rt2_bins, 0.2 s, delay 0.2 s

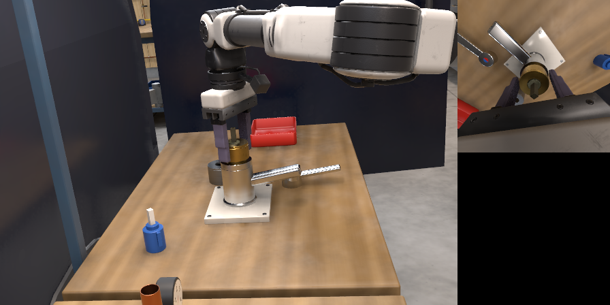R 756 -82 117, 0 0 -100, 45 90 -1, 61. Base. Camera 598 829 431, 17 -93 -33, -98 -15 -10

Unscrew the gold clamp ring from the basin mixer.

0 127 127 128 128 128 45 114 128 128 128
